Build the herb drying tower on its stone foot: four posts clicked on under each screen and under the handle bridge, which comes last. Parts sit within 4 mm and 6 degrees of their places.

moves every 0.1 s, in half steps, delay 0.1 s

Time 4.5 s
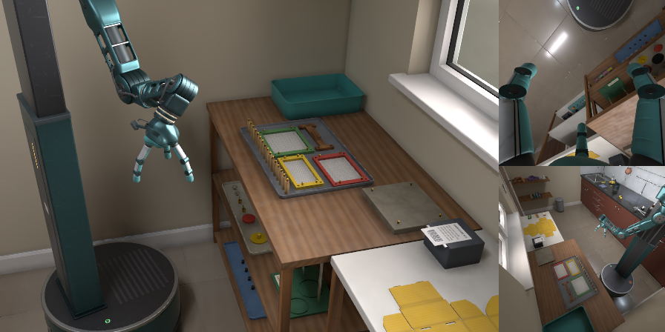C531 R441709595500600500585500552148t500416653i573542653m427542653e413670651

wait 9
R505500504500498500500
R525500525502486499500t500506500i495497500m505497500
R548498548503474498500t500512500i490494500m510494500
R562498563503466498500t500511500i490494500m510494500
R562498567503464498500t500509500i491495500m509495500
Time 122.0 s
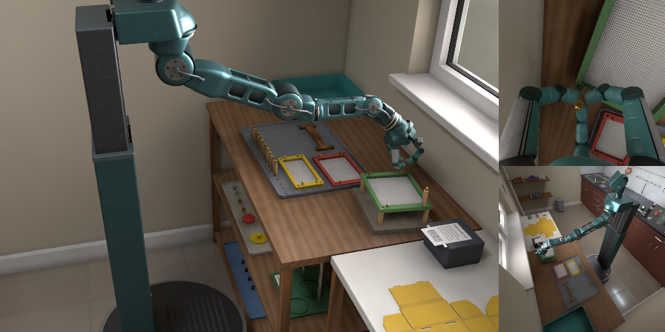C531 R624733642527596498404527505010t500487636i512507634m489506634e529674633

R512528500
R509518499
R504506500
R504506500
R504506500i476486478m524486478
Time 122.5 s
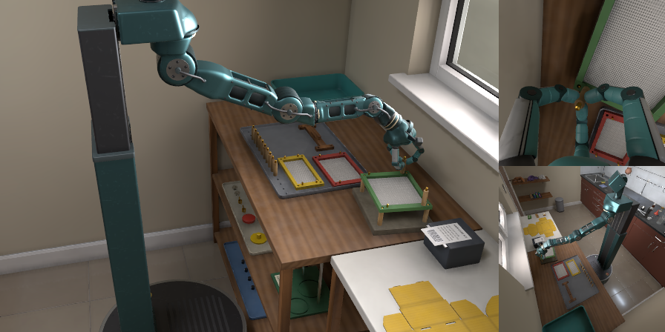C531 R624733642526596498404526505010t500487636i512507635m489506634e528677633

hold
hold
R504502500t500516486i477487480m522487480
R503498501t500513489i481489485m519489485
R503496501t500510492i485491489m514492489
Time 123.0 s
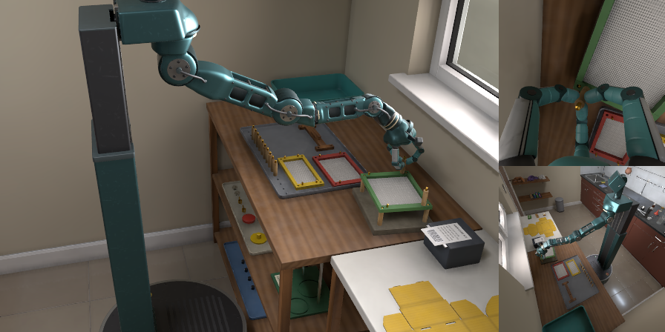C531 R624733642526597498404526505010t500487636i512507635m489506635e527678633

R503492501t500507494i488493492m511493492
Rt500506495i490494493m510494493
Rt500505496i492495495m508495495
Ri493496495m507496495
R504498500501500497500t500504497i493496496m506496496
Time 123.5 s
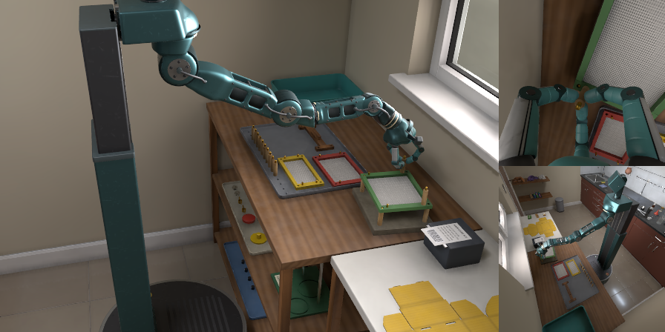C531 R624732642526596498404526505010t500486636i512507636m489506635e527679633

Ri494496496
Rt500503497i496497497m504497497
R503500501t500501499i498499499m502499499
R503502501t500499500i501500500m499500500
Ri501501500m499501500
R500496500t500498500i502501500m498501500
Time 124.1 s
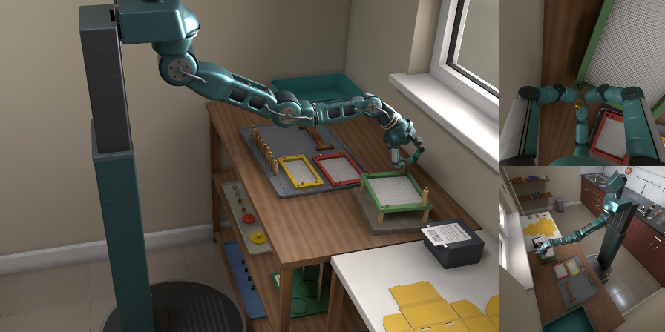C531 R624733642527596498404527505011t500485637i512507636m489506635e526680633

R498476501t500497500i502501500m498501500
R495456503t500494500i505503500m495503500
R486454511i505503500m494504500
R470466521m495503501
R449482539499500503500i503502501
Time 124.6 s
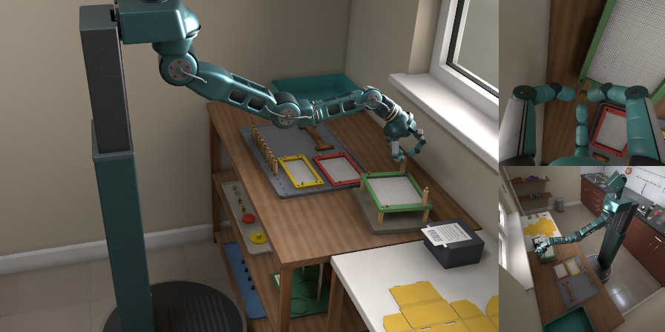C531 R623726643528596498404528505022t500479637i517510636m484509635e525682633

R431496552499500506500m498501501
R419506564499500506500
R416510566500500504500
R413512565501500506500
R413514565500500507500
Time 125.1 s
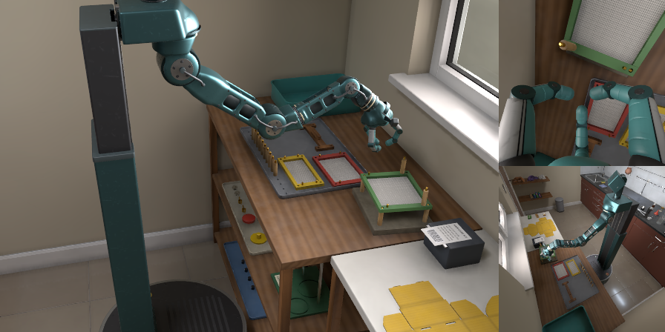C531 R605724657525597498403525505028t500478637i519511637m481511636e514695640

R414514567500500507500
R416514566500500507500
R415514564501500509500
R413516565501500509500
R414516567501500509500
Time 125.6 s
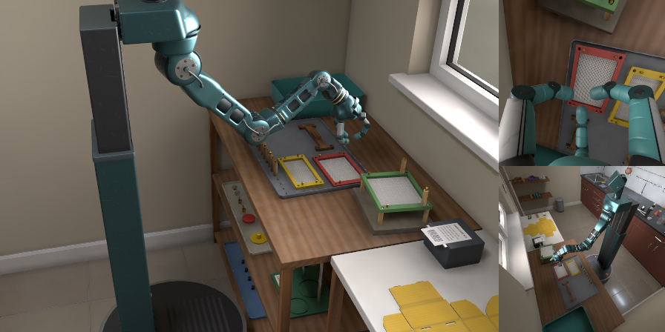C531 R582728674520598499402520505028t500478637i519511637m481511637e502703647

R416514566500500507500
R416512566500500507500
R416514566501500509500
R415514564501500509500
R415514564501500509500
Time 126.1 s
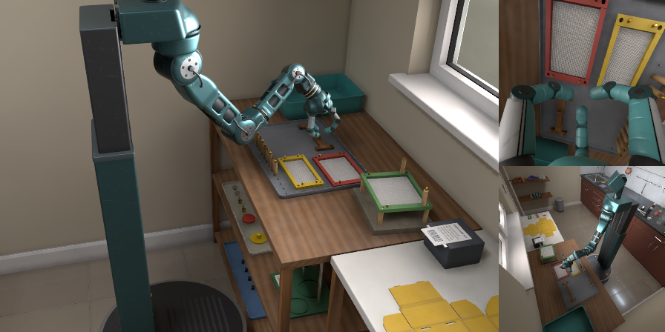C531 R560732692513599499401513505028t500478637i519511637m481511637e491707654

R416514566501500509500
R416514566500500507500
R416514566500500507500
R413514565500500507500
R413514565500500507500
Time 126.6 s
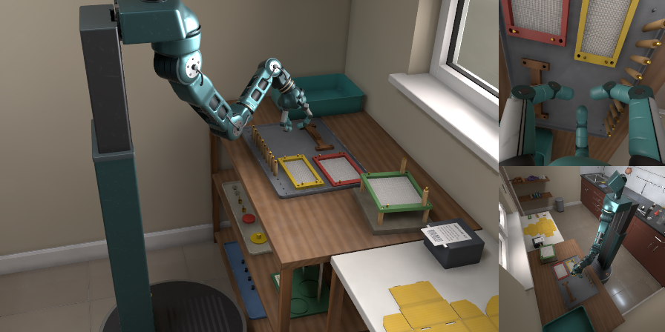C531 R537735710507600499400507505028t500478637i519511637m481511637e482707662

R415512564501500506500
R416514566501500506500
R417516563
R427516557500500504500
R439518547
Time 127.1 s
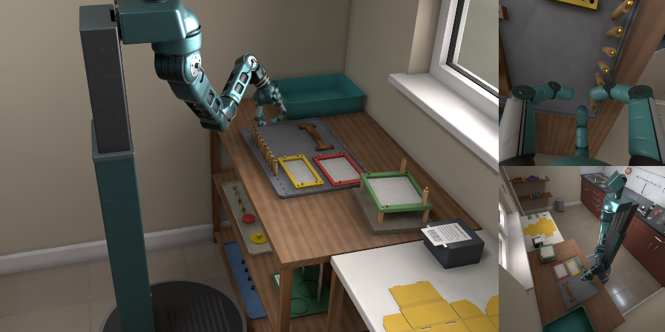C531 R514739727502600499400502506028t500478637i519511637m481511637e473704671

R457522533
R474526518501500502500
R488518507
hold
R500500500
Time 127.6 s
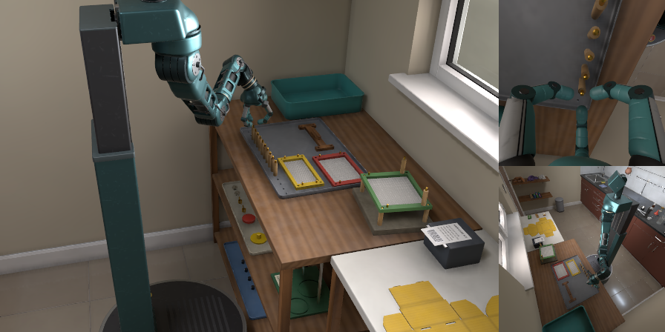C531 R504745735500600499400500506028t500478637i519511637m481511637e468703675

hold
R500502500t500503500i497498500m502499500
R500520500t500506500i495497500m504497500
R500538500
R502542499t500504500i495497500m504497500
R502534499t500504500i495497500m504497500
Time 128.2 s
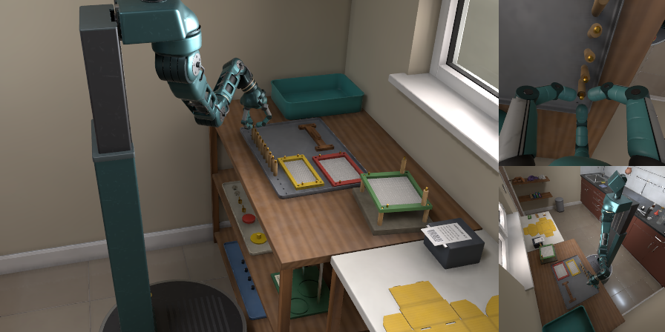C531 R504749735500600499400500506020t500483637i516509637m484509637e468703674

R499518498t500504500i495497500m504497500
Rt500504500i495497500m505497500
R500500500t500500499i499499499m501500499
R500498500t500507494i490494491m510494491
R500488500t500514488i481489481m519489482
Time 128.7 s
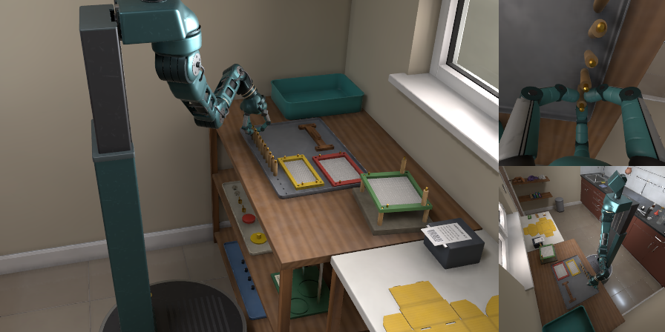C531 R504753735500600500400500506011t500486637i511506638m488507637e468704673

R502472499t500519484i476486474m524486475
R506444494t500518486i476486476m524486477
R511422487
R515420479
R522436468498502501500
